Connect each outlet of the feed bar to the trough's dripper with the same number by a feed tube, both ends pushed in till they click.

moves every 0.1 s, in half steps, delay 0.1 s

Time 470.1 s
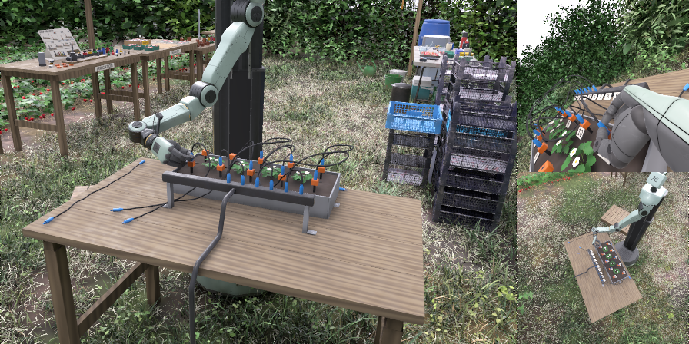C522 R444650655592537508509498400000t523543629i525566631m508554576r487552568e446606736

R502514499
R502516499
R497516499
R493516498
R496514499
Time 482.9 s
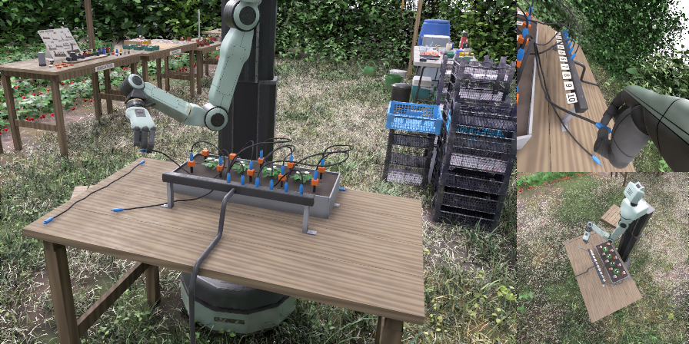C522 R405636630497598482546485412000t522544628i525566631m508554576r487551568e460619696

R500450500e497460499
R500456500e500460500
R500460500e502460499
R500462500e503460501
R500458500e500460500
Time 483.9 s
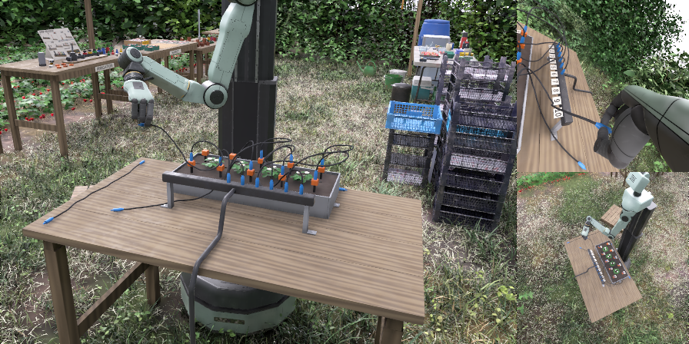C522 R405612630497598482546485412000t522543628i525566631m508554576r487551568e459596696

R500470500e505462502
R500484500e505476502
hold
hold
hold
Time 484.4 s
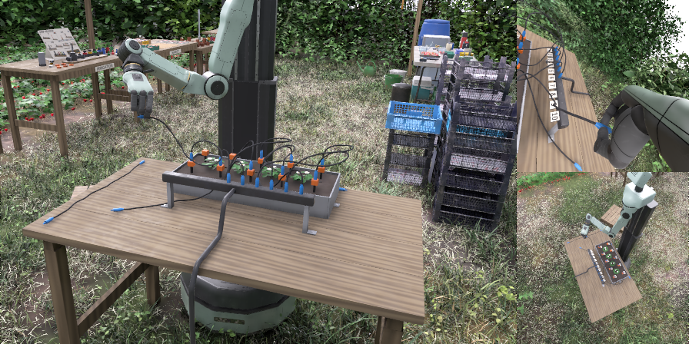C522 R405606630497598482546485412000t522543628i525566631m508554576r487551568e460588696

hold
hold
hold
R516514498501496502500
R533530497502492506500
R547542496504488505500
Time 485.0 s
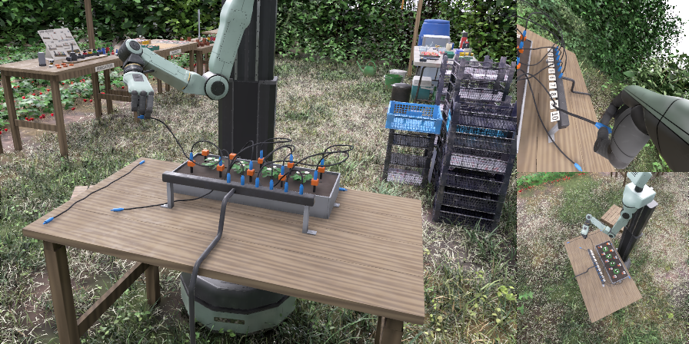C522 R405606630497598482546486413000t522543628i525566631m508554576r487551568e461589697

R557550495505482502500
R566558489507478502500
R572562483506476500500
R577562477506474498500
R577560473505474496500
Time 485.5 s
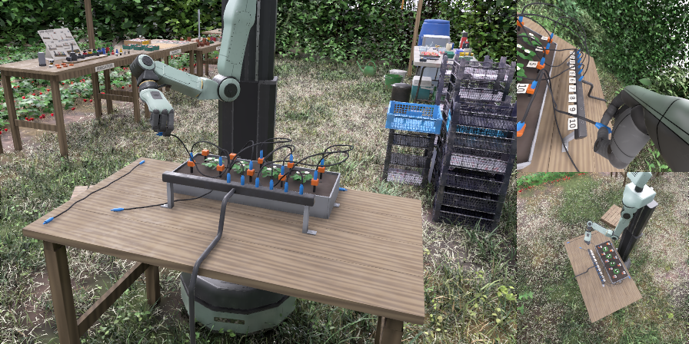C522 R421620628496599487560492421000t522543628i525566631m508554576r487551568e472591699

R578556462506474494500
R576548452504472494500
R572542445504472494500
R569538442504474494500
R562532442503476497500
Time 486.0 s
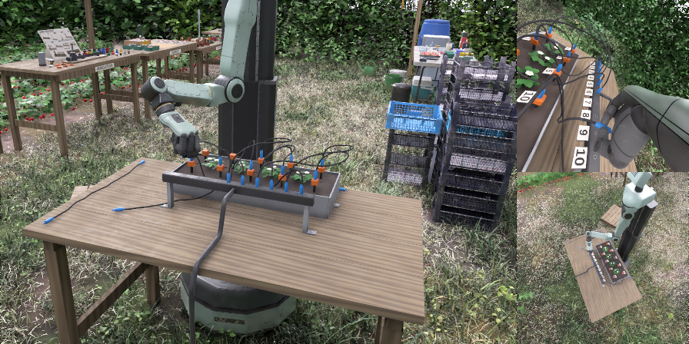C522 R445638617504600493580493441000t522543628i525566631m508554576r487551568e474591696

R553528445502478499500
R540526452500480500500t503521489i505477483
R530524458500484500500
R517522464500488500500
R507518472500492500500
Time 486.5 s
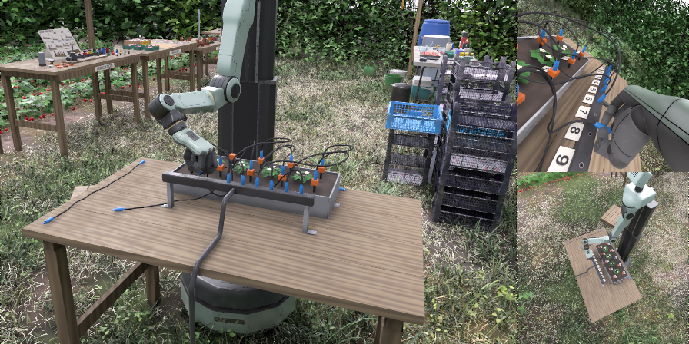C522 R459646603505600498591494459000t522543628i525566631m508554576r487551568e472589685

R503510484
hold
hold
hold
hold
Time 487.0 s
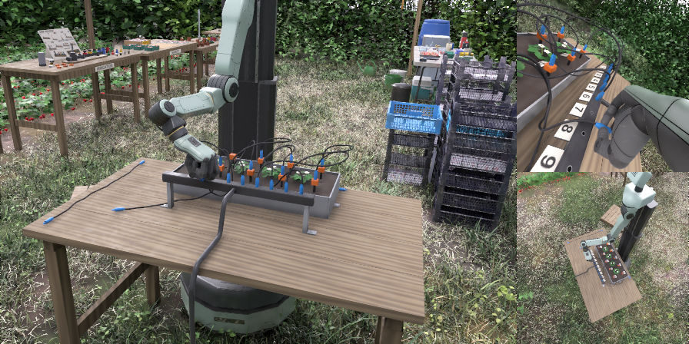C522 R460649599505600498592495462000t522543628i525566631m508554576r487551568e470588681

hold
R499508498t503519490i505478484
R497516499503498501500t503515493i504482487r499501499
R497516499t502512496i503484490
R499512496500500500500t502510497i503486491
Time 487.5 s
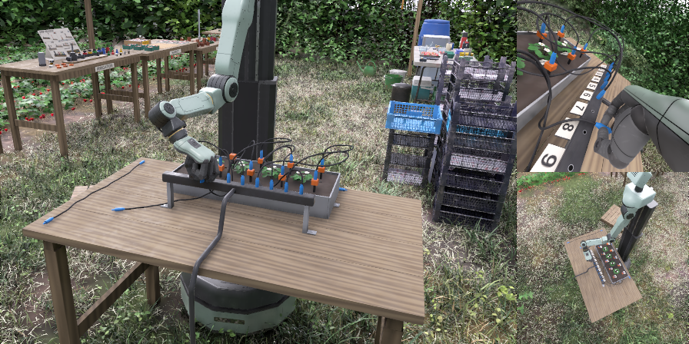C522 R459651599505600499593495462000t522543628i525566631m508554576r486551567e470587680

R499510498t502508497i502487492
R500510500t502508497i502488492
R501512502t501507498i501489493
R501514504t501506498r500500501
R501516504i501490494
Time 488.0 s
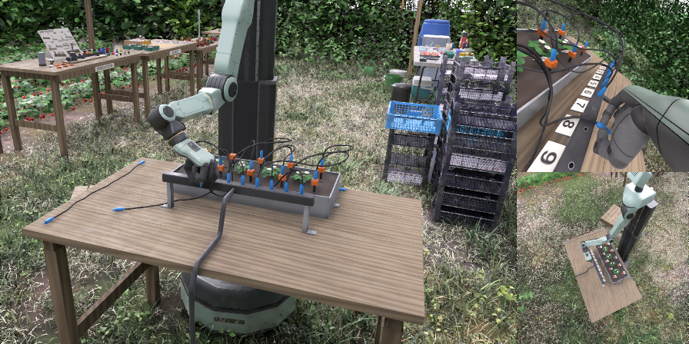C522 R459653598505600499593495462000t522542628i526566630m508554576r486552567e469587679

R501512504i502491494
hold
Rt502507498i502491495
hold
hold
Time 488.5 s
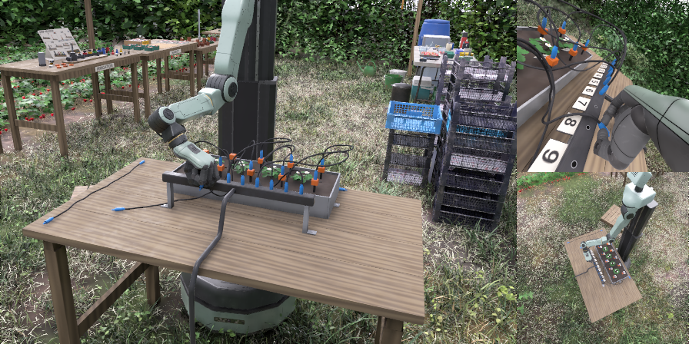C522 R459655598505600499593495462000t522541628i525566630m508554576r486552568e469587679

R501506504t503513495i502486491m500500501r501499501
R501508504t504521490i504480486
R502512506t505523488i504478483
R501514504t505523488
R501514504m500500499r500500499
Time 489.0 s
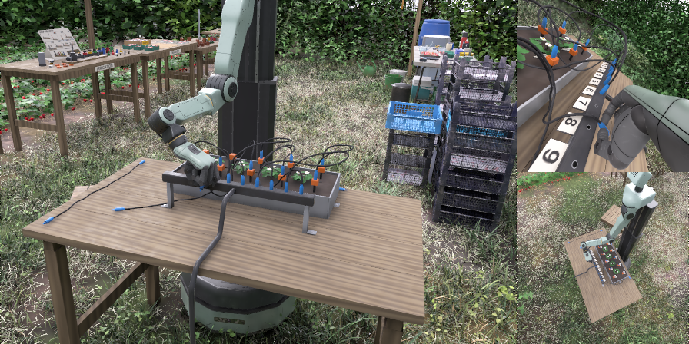C522 R459655598505600499593495462000t521542628i525566630m508554577r487551568e469587679

R501512502i505477484
R501512502
R500508500
R498498494
R498486488
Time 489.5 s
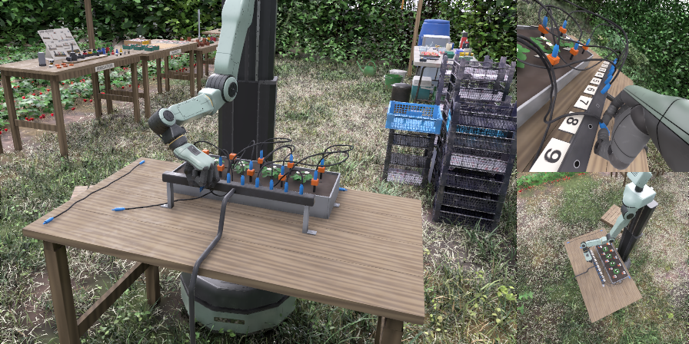C522 R459656599505600499593495462000t521542628i525566630m508554576r487551568e469587679

R498470488
R497454491500502500500
R494450500501512496500
R491454510501522491500
R482458521504532488500
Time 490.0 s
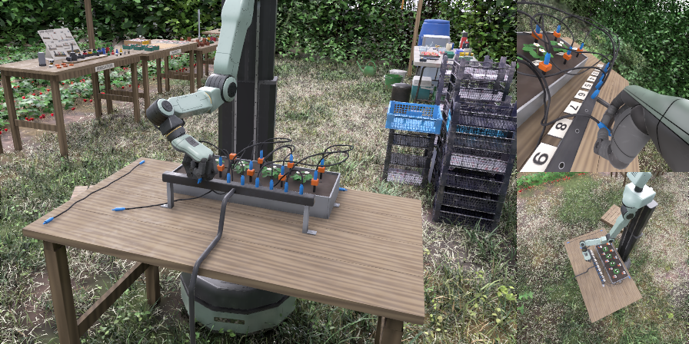C522 R458648596505600499592495461000t522542628i525566630m508554576r487551567e469587679

R473460531509538484500
R461464546512540479500
R453464555515540476500
R457466564518536472500
R467470569519532470500
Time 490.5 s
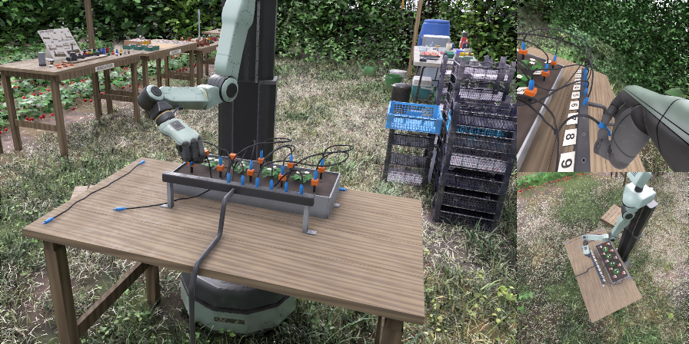C522 R450635607523597502569486429000t522542628i525566630m508554576r487551567e469589688

R505482557520528467500
R542494536523522464500
R550506491527516461500
R538516451528514460500
R521520440526510465500
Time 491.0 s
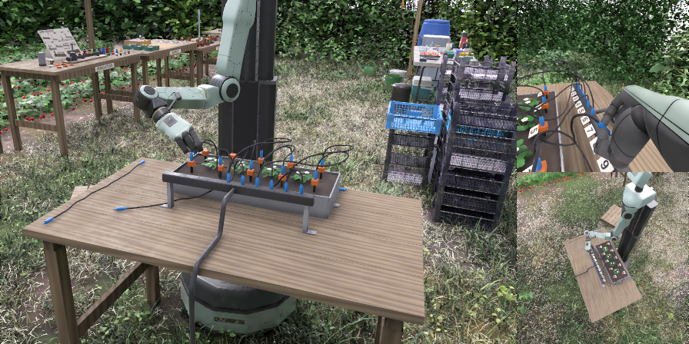C522 R455631618554583512544484412000t522542628i525566630m508554576r487551567e470590693

R510522445525508468500
R506524456522506473500
R505526471519506476500
R505528477520506478500
R503528484519504481500
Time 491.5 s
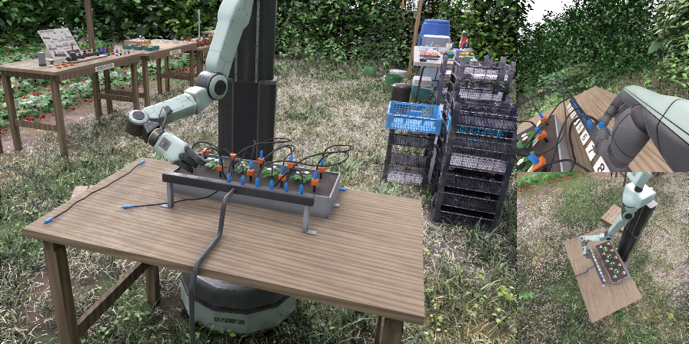C522 R459635605576561524535493407000t522542628i525566630m508554576r487551567e459584678

R500528489516500486500
R500524494513500489500
R499512498
hold
hold
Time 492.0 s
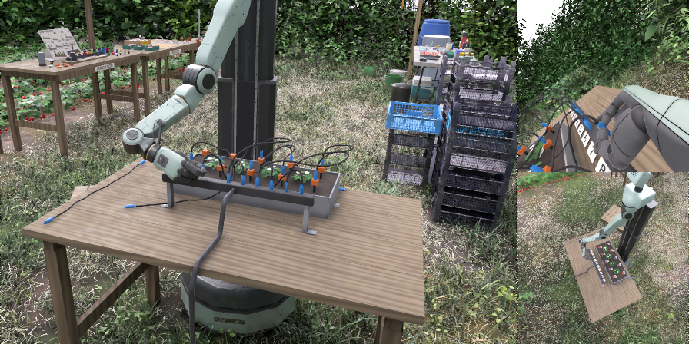C522 R460642602585543531533503406000t522542628i525566630m508554576r487551567e450577668

hold
hold
hold
hold
R521498505502500499500
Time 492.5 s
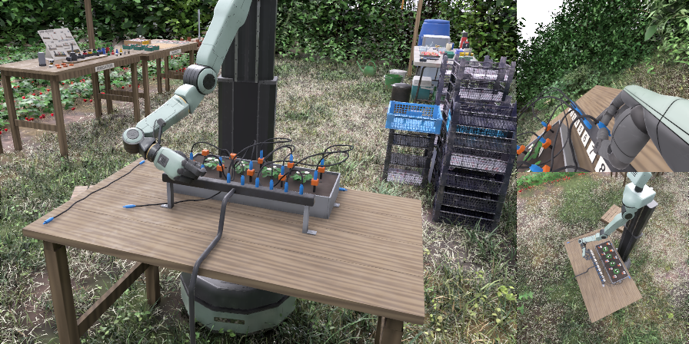C522 R460642603584544530533503405000t522542628i525566630m508554576r487551567e450578668

R543498508503500501500
R553506511503502501500
R546512511
R528514507502502499500
R507510502
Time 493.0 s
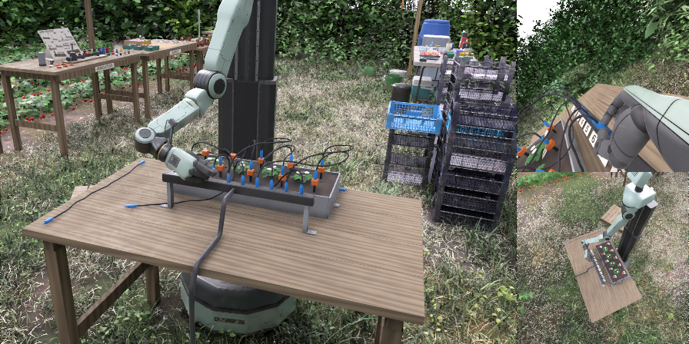C522 R470643605584544531532505405000t522542628i525566630m508554576r487551567e459583675

R497506499
hold
hold
hold
hold
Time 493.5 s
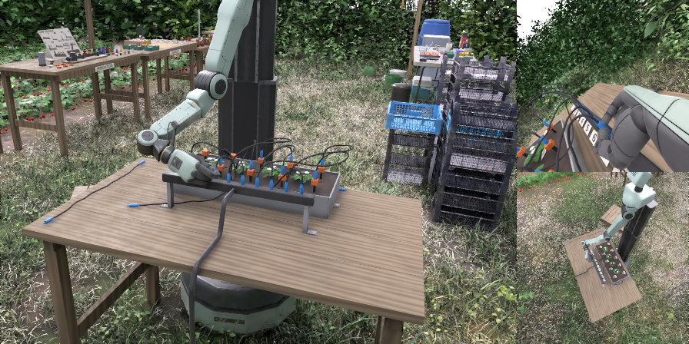C522 R471644605585544530531505405000t522542628i525566630m508554576r487551567e459584675

hold
hold
hold
hold
hold
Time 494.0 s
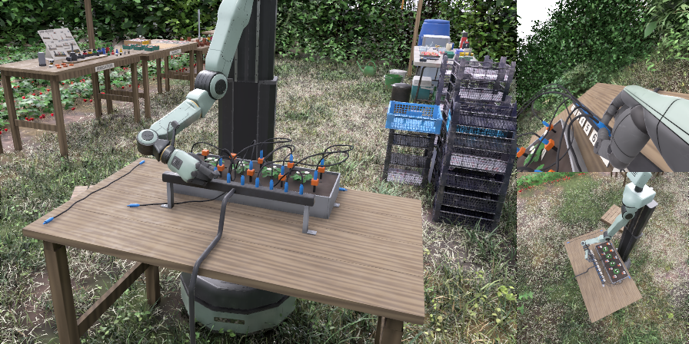C522 R471644605585544530531505405000t522542628i525566630m508554576r487551567e459584675

hold
R502504499
R502510499
R500512500
R501512502
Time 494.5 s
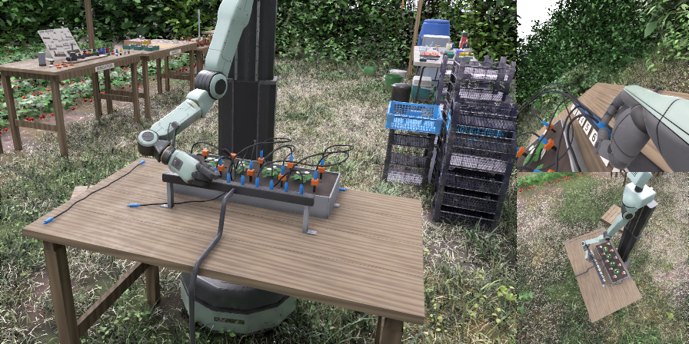C522 R471645605585544530531505405000t522542628i525566630m508554576r487551567e459583675

hold
hold
R498510501t505523488i505477482
R496512501
R496514501
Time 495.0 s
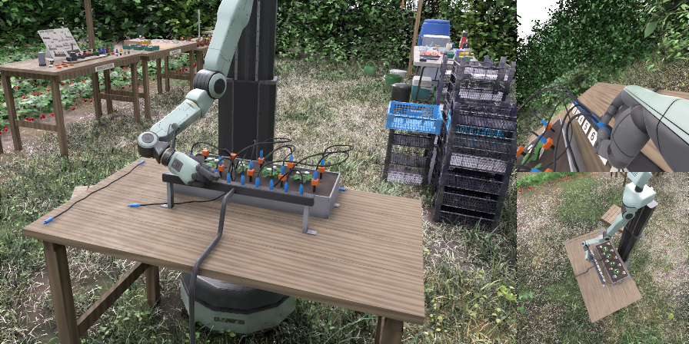C522 R471647605585544530531505405000t523542628i525566630m508554576r487551567e458583674

R497514503
R499514503
R499512504t502525486i505477484
hold
hold
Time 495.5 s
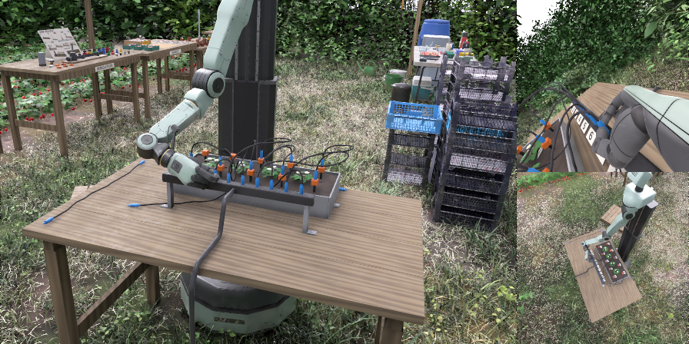C522 R471647604585544530531505405000t525542628i525566630m508554576r487551567e457582672

R498516505
R498520507
R498522507
R498522507
R499524509
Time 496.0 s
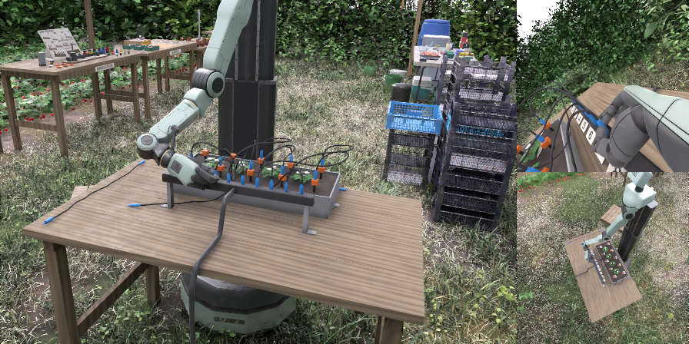C522 R471648604585544530531504405000t526543628i525566631m508554576r487551567e457581672

R501526508
hold
hold
hold
hold
R500514506
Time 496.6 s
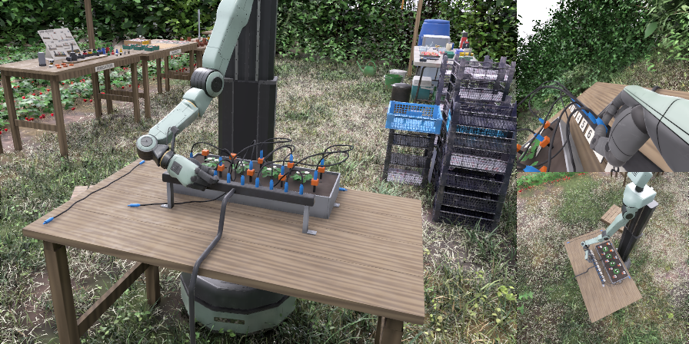C522 R471649604584544530532504405000t529544627i525567631m508554576r487551567e456581671

R500508506
R502506506
R502502506
R502502506
R502502506
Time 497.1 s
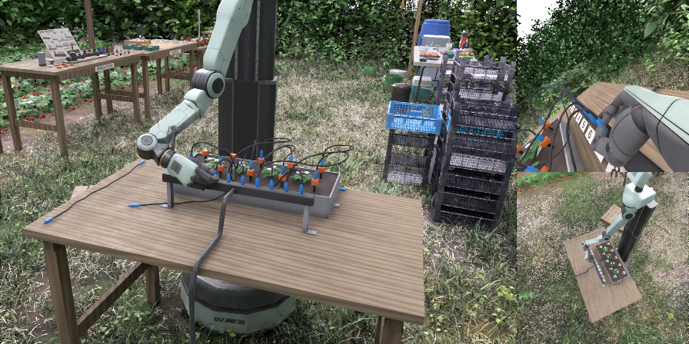C522 R471648605584544530531505405000t527544628i524567631m508554576r487551567e457582672

R503504508
R503506508
R503510508
R503514508
R503516508
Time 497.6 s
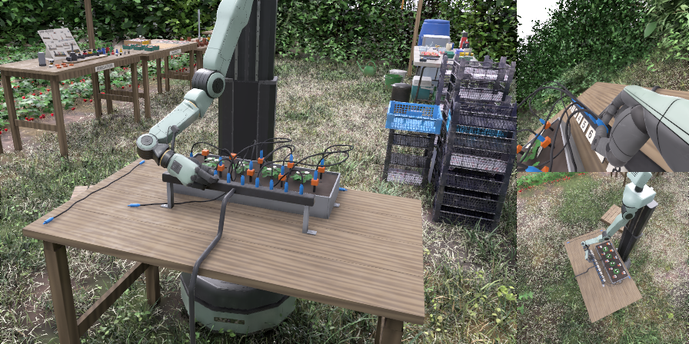C522 R471648605585544530531504405000t527544628i524567631m508554576r487551567e457582673

R503520508
R503524509
R503526509
hold
hold
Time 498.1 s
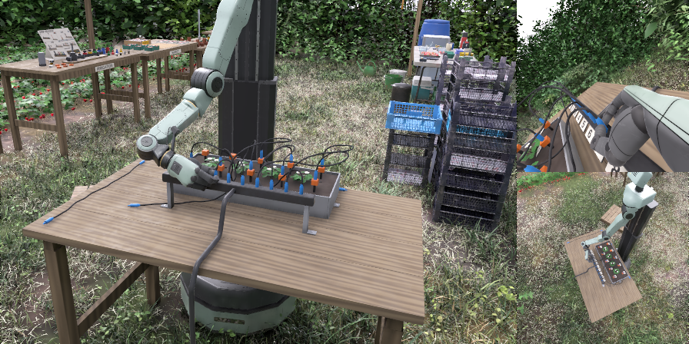C522 R471649605585544530531504405000t529544627i524567631m508554576r487551567e456581671

hold
R503516509
R503510509
R503506509504500499500
R503504508
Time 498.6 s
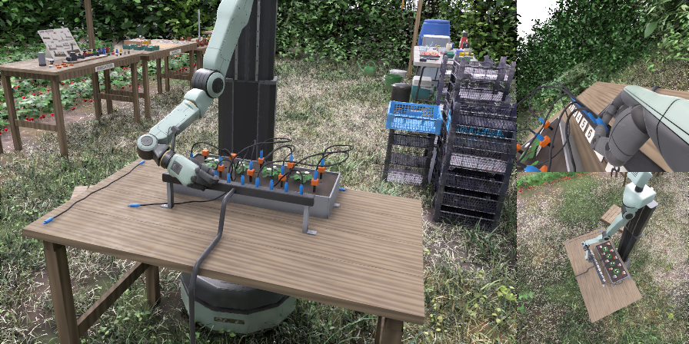C522 R471649605584545530531505405000t528545627i524567631m508554576r487551567e457582672

R501504508
R498504507
R498506507
R498508507
R496512508
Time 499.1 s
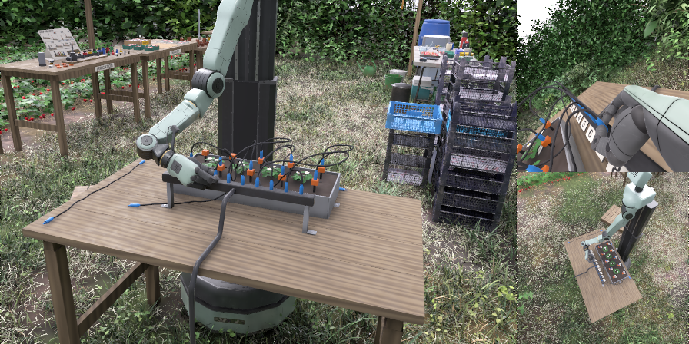C522 R470648605584544530532505405000t527545628i524568632m508554576r487551567e457582673

R496514508
R496518508
R496522508
R497524510
R497526510
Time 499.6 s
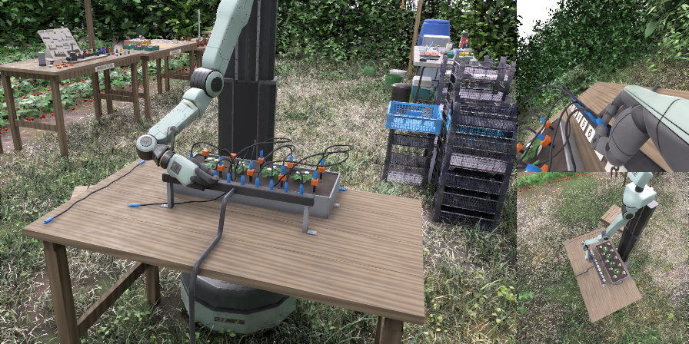C522 R470649605585544530532504405000t528545627i524568632m508554576r487551567e456581671

hold
hold
R498512507
R499504504
R499496504
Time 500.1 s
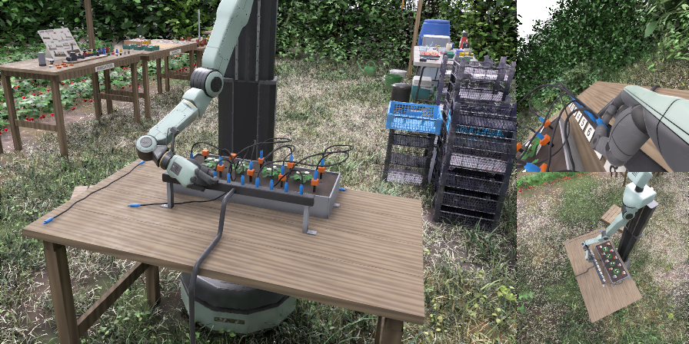C522 R470650605584544530532505405000t528545627i524568632m508554576r487551567e455581671

R499490503
R501490502
hold
hold
R498494501
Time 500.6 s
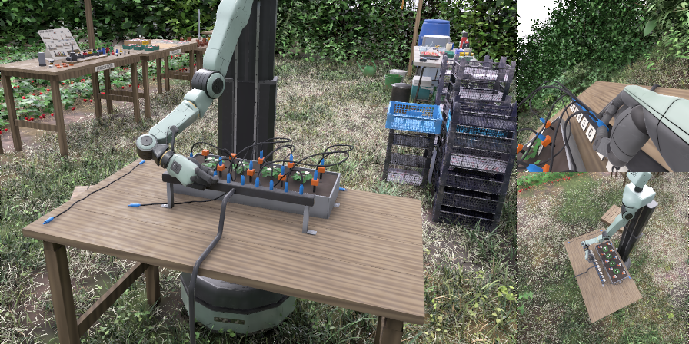C522 R470649605585544531532506405000t524545628i524568632m508554576r487551567e457582673

hold
R498500501
R500508500
R503512501
R503516501
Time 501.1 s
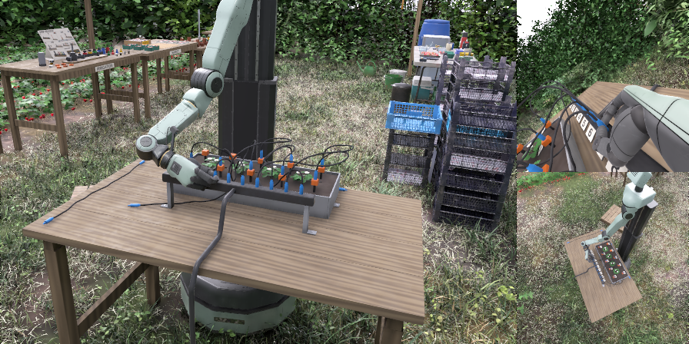C522 R470649605585543531532505405000t525545628i524568632m508554576r487551567e456581672

R498516501
R496514499
hold
R498512501
R501506502
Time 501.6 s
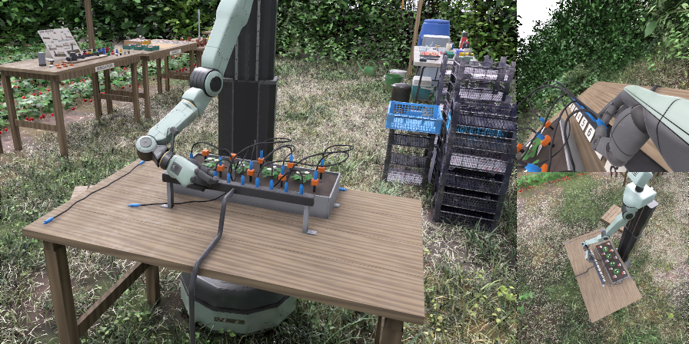C522 R470650605585544531532505405000t527545628i524568632m508554576r487551567e455580670

R501500502t499517490i504480487
R501498502t500506497i502492496
R501498502t501500500i500499500
Rt501500500i499500500
Rt501499499i500500499
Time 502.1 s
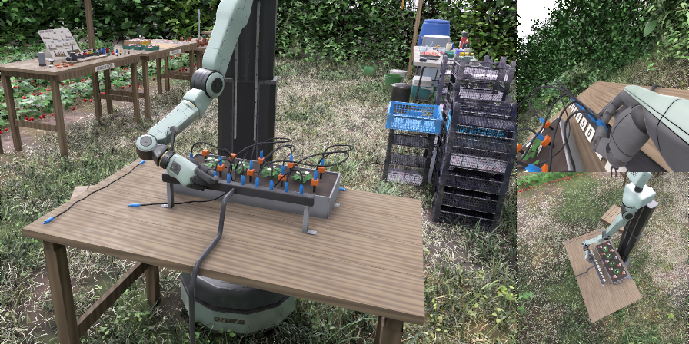C522 R470649605585544531531505405000t526543628i524570633m508554576r487551567e456582672

R498500501i500500499
R493500498t501497500i500502499
R485498495t499493500i499507498m500499504r500499503
R476494493t498498501i500503499m500499506r500498506
R466486489t497496501i500503499m500500507r500499506
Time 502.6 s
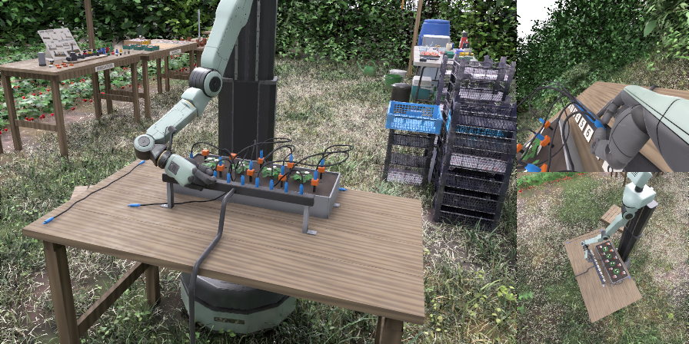C522 R468649604585544531531505405007t526538628i524575631m508553578r487550569e455580671

R461482484t497496500i500502499m500500507r500499507
R458474483t498497500m500500506r500499506
R464470487t499500500m500499505
R478480493t499501500r500500502
Rr500500501
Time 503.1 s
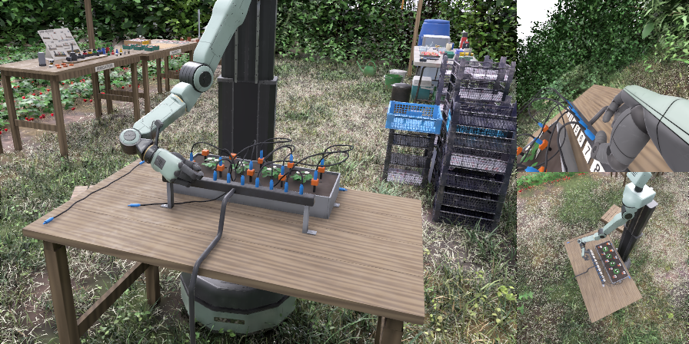C522 R458642601585544530531505405010t523535629i524577630m508552588r487549579e447575665

Rt499500500
hold
hold
hold
R496488501499506503500
R494476502498510505500
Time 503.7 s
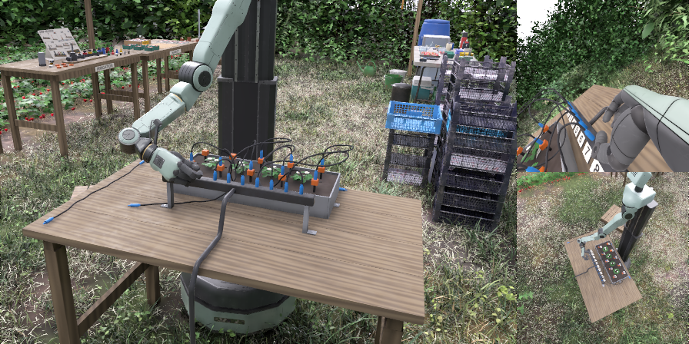C522 R457642601585544531532506405010t522536628i524577630m508552589r487549579e447574665

R495474504498512507500
R490474501498516507500
R480474503497522510500
R474474505496526512500
R465474508497532516500
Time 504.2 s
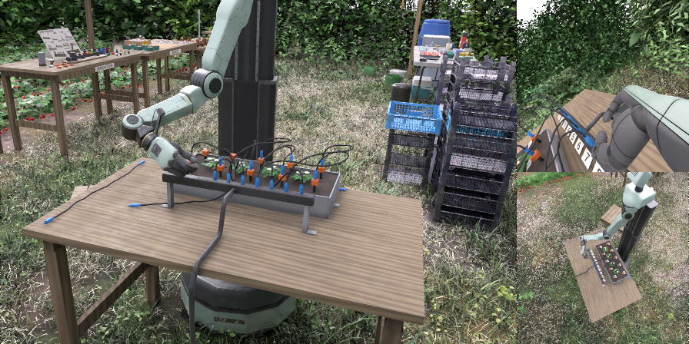C522 R454635601584551517517505402010t522536628i524577630m508552589r487549579e456584678

R452474508498538520500
R444474509499544522500
R436474510500550525500
R430472512504554528500
R426470511508556529500
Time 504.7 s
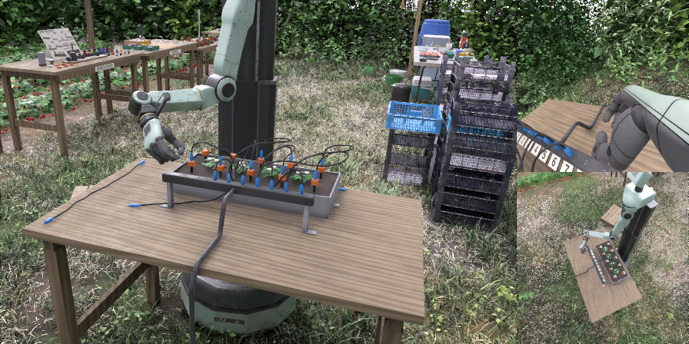C522 R439629602572567485477503403010t522536628i524577630m508552589r487549579e469590694

R426472511512556528500
R426472511514558527500
R427472509518556526500
R431474508519552523500
R434476506520552521500
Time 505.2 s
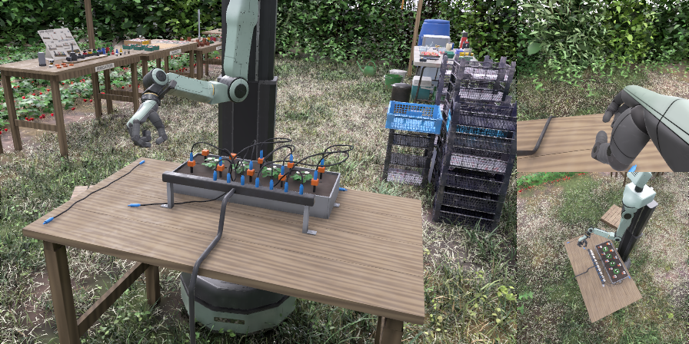C522 R417621604538585464429501429010t522536628i523577630m508552589r487549579e479592702

R435476508523550517500
R434474506525550517500
R432474505526552514500
R430474506527554512500
R432476505529552509500
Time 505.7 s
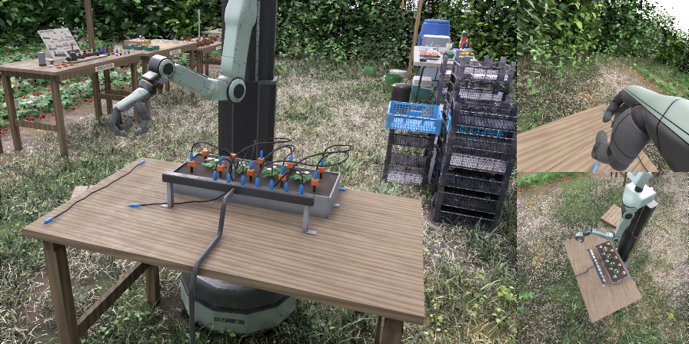C522 R397614607507596472404498471010t522536628i523577630m508552589r487549579e475591695

R438478505528546507500
R446478504525542504500
R455480503522536501500
R460482501519528500500
R465486502513520500500
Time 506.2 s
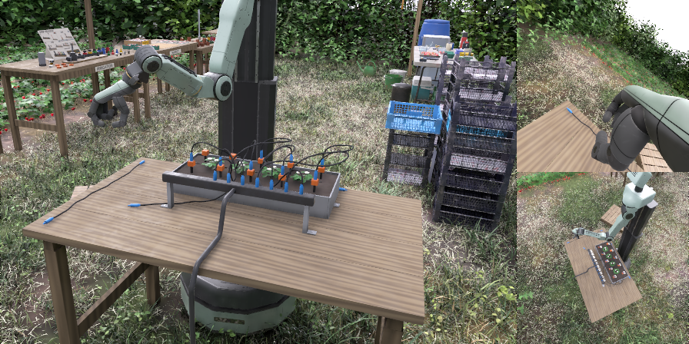C522 R381608609495600494401496513010t522536628i523577630m508552589r487549579e463585677

R477492502506510500500
hold
R501498502502500499500
hold
hold
